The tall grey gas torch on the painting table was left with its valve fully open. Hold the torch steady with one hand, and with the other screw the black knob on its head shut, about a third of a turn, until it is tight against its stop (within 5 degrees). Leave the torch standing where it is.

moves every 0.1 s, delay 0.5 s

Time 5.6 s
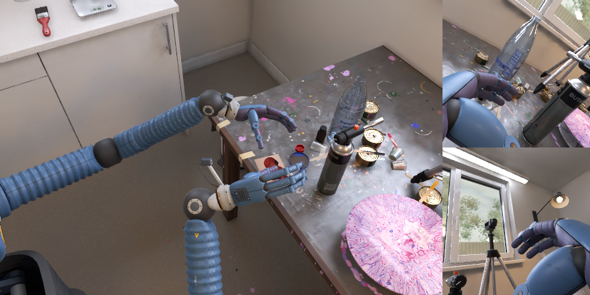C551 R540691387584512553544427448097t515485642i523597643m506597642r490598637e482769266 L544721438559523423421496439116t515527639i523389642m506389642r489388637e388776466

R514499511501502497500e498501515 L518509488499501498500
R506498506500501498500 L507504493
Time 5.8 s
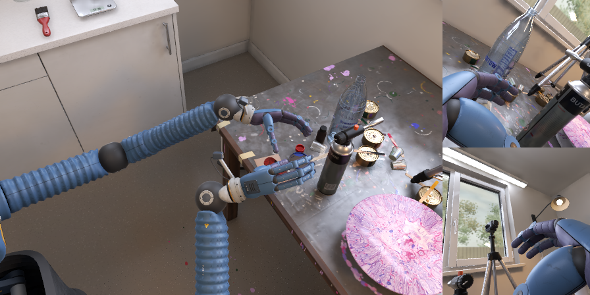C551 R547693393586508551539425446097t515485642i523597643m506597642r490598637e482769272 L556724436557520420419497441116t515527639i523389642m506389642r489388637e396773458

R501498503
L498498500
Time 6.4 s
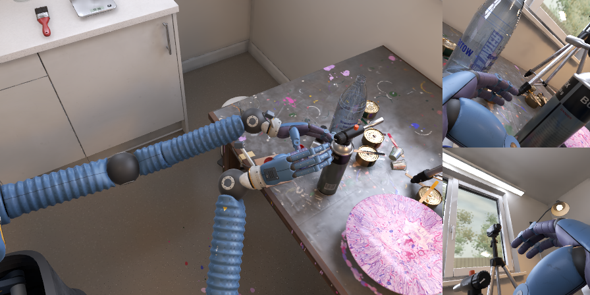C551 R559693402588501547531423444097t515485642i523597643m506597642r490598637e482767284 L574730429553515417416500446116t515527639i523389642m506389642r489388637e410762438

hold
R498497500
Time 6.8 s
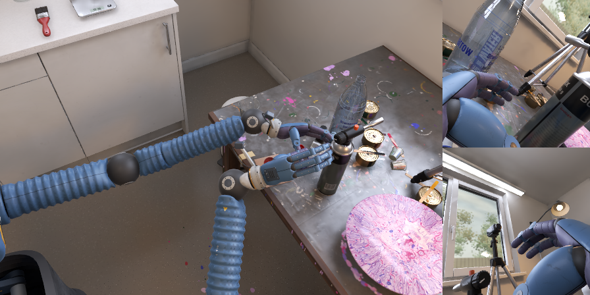C551 R559693402588501547531423444097t515485642i523597643m506597642r490598637e482768284 L574731428553514417416501446116t515527639i523389642m506389642r489388637e410763438

R498496501
hold
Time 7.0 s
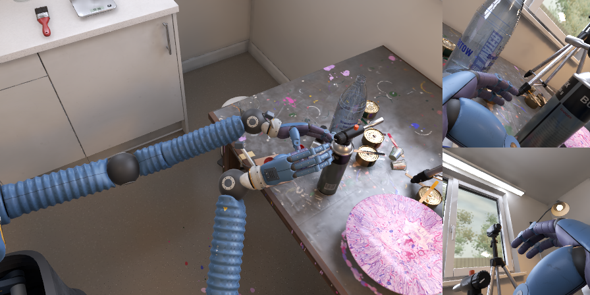C551 R559693402588501547531423444097t515485642i523597643m506597642r490598637e482768284 L574730429553514417416501446116t515527639i523389642m506389642r489388637e410763438

hold
R500498501 L505499487499499500500t500499500i500501500m500501500r500501500
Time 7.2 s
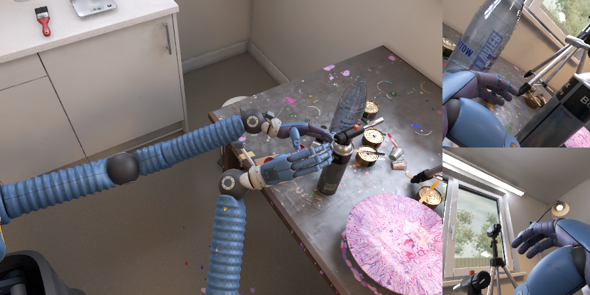C551 R559693402588501547531423444097t515485642i523597643m506597642r490598637e482767284 L574730429553514417416501446116t515527639i523389642m506389642r489388637e410763438

R502498502 L512501474t500496501i500505500m500505500r500504500e510489483
R505498503 L517503466500499500500t500493502i500508500m500508500r500508500e511482481
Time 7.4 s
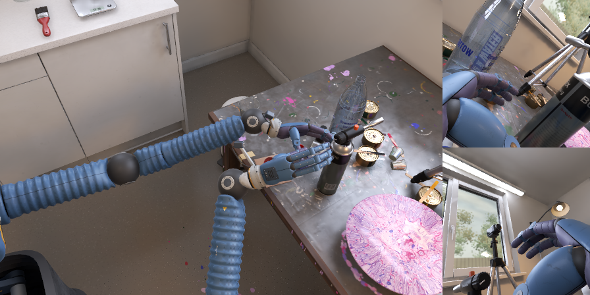C551 R559693402588501547531423444097t515485642i523597643m506597642r490598637e482767284 L574730429553514417416501446116t515527639i523389642m506389642r489388637e410763438

R506498504501499500500 L517503470500498500500t500491502i500510500m500510500r500510500e511479480
R506498505 L513501476t500490501i500510500m500510500r500511500e510481479
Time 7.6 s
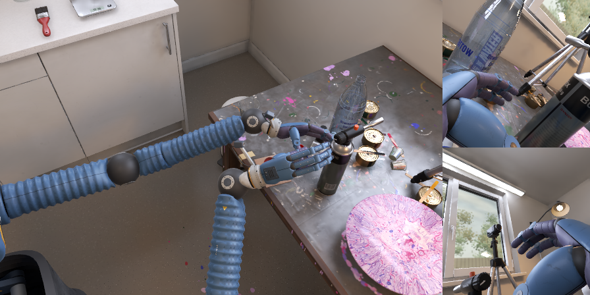C551 R559693402588501547531423444097t515485642i523597643m506597642r490598637e482767284 L574730429553514417416501446116t515527639i523389642m506389642r489388637e410763438

R507498505500499499500 L507499485500499500500t500492503i500510500m500511500r500511500e508485483
R507498505 L501499493t500490500i500511500m500511500r500511500e505492487
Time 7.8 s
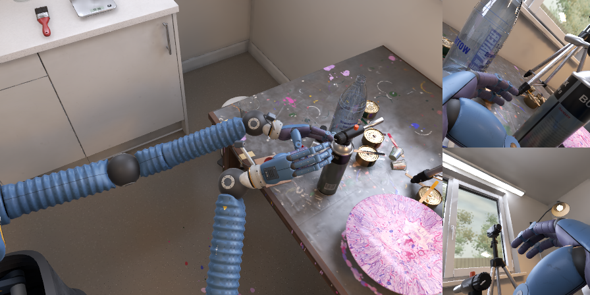C551 R560693403588501547531423444097t515485642i523597643m506597642r490598637e482767284 L577731423554514417416500446116t515525639i523391642m506391642r489390637e412761435

R506498505 L498498497t500489500i500511500m500511500r500511500
R504498504500499500500 Lt500489500i500511500m500511500r500510500
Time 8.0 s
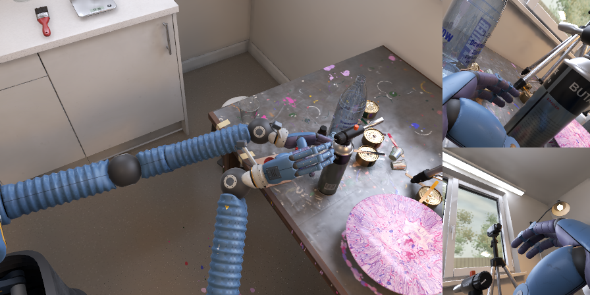C551 R561693403588501547531423444097t515485642i523597643m506597642r490598637e482767285 L580732418554514417416500445111t515521640i523396642m506395642r490394637e413759434

R502499503 Li500511500m500511500r500511500
R501498501 Li500505500m500505500r500505500
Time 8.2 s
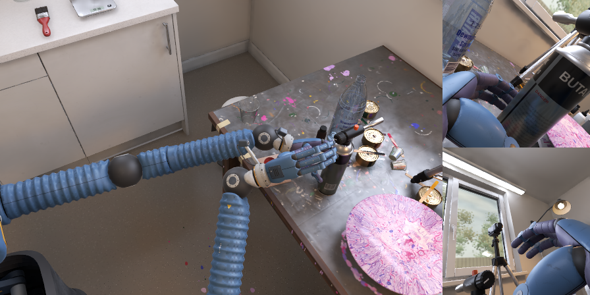C551 R563693404588501548531424443097t515485642i523597643m506597642r490598637e482767286 L583733414555514418417500444098t515515641i523402642m506402642r490402637e414755431

L496496500t500498498i500505500m500505500r500499500
Lt500493503i500505499m500503499r500501500
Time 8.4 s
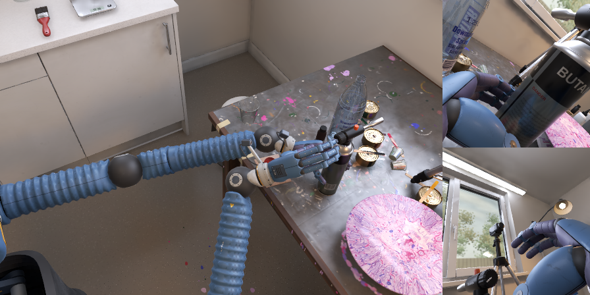C551 R564693405588500548531423444097t515485642i523597643m506597642r490598637e482767287 L584733413555514418417500444085t515509643i523409642m506409642r490409637e415754430

Lt500480505i499512498m500507498r500503499
Lt501468505i499517496m500510497r500505499
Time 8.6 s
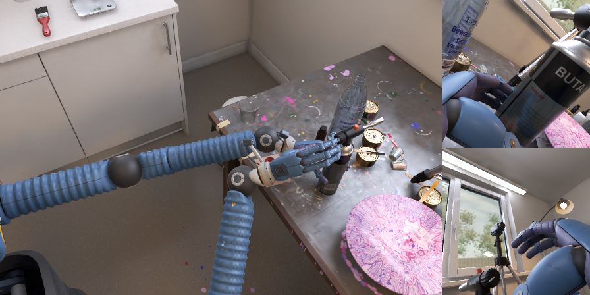C551 R566693406587500549532423444097t515485642i523597643m506597642r490598637e482766288 L584733412555514418417500444072t515505645i523418642m506418642r490416637e415754429

Lr500506499
Li499518496m500511497
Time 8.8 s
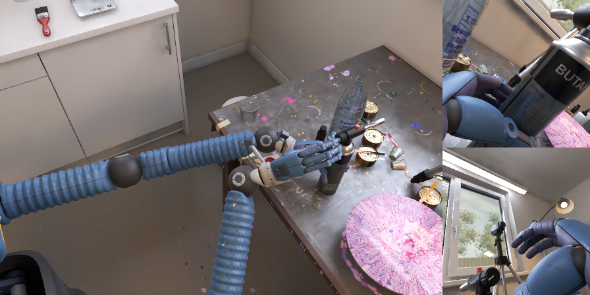C551 R566693406587500549532424444097t515485642i523597643m506597642r490598637e482766288 L584733412555514418417500444073t515506642i523419642m506418643r490416638e415754429

Lt501475502m500512497
R500498501i500499500m500498500r500498500 Lr500507499
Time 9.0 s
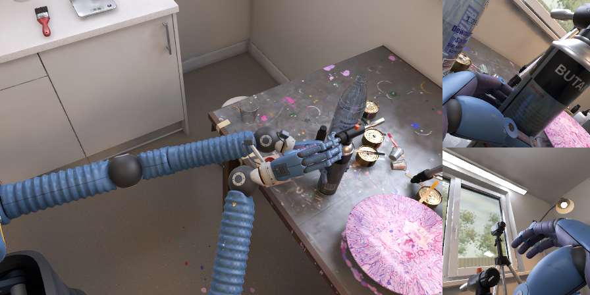C551 R566693406587500549532423444097t515485642i523597643m506597642r490598637e482766288 L584733412555514418417500444069t515503644i523420642m506419642r490416638e415754429

R507497505500501500500t500503502i500496500m500495500r500495500
R514497511t500505501i500492500m500491500r500492500e499494517
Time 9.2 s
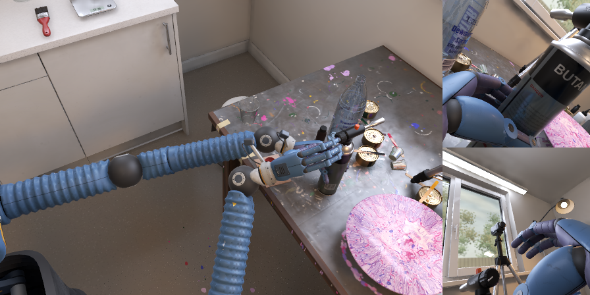C551 R566693406587500549532424444097t515485642i523597643m506597642r490598637e482766288 L584733412555514418417500444066t515500645i523420642m506419642r489416637e415754430

R518497514500501500500t500511500i500490500m500490500r500490500
R519497513499502500500t500512500i500489500m500489500r500489500
R515497510t500509500i500489500m500489500r500489500
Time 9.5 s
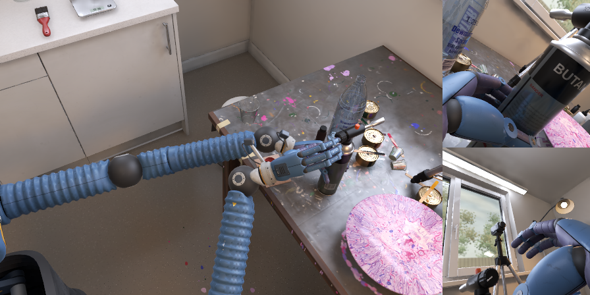C551 R566693406587500549532424444097t515485642i523597643m506597642r490598637e482766288 L584733412555514418417500444065t515500645i523420642m506419642r489416637e415754430

R509497506t500504500i500489500m500489500r500489500
R504498502t500503498i500489500m500489500r500489500
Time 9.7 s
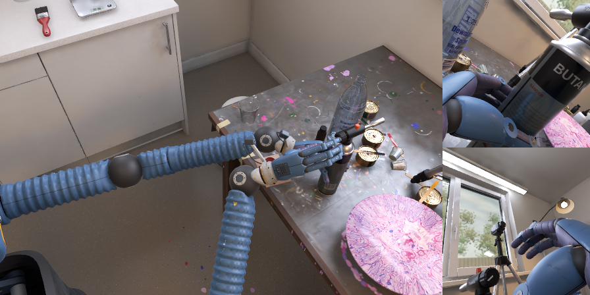C551 R567693407588500548531424444095t515485642i523596643m506595642r490596637e482766289 L584733412555514418417500444066t515500645i523420642m506419642r489416637e415754430

Rt500505498i500489500m500489500r500489500
Rt500505500i500489500m500489500r500489500
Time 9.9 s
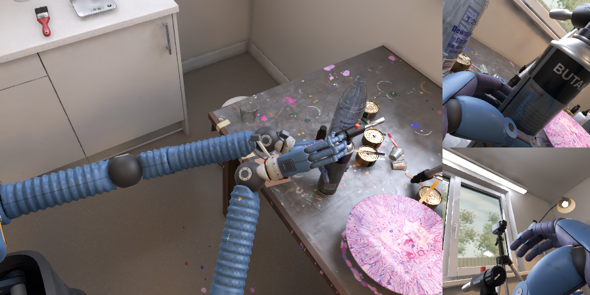C551 R572693410588500548531424444083t515491643i523589643m506589642r490590637e482763293 L584733412555514418417500444066t515500645i523420642m506419642r489416637e415754430

R498498501500500501500t500507501i500490500m500489500r500489500
Rt500509501m500495500r500490500
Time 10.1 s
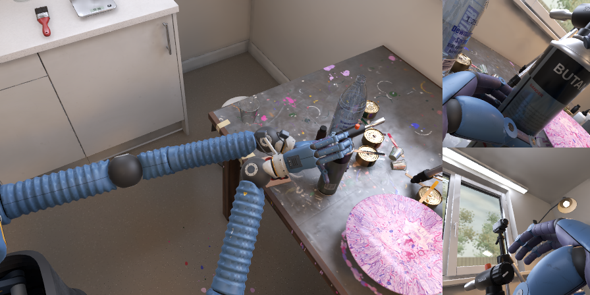C551 R576693412588501547530423444069t515496646i523581643m506580642r490581637e481762297 L584733412555514418417500444066t515500645i523420642m506419642r489416637e415754430

Rt500510501i500494500m500495500r500495500
Rt500511501i500499500m500496500r500497500
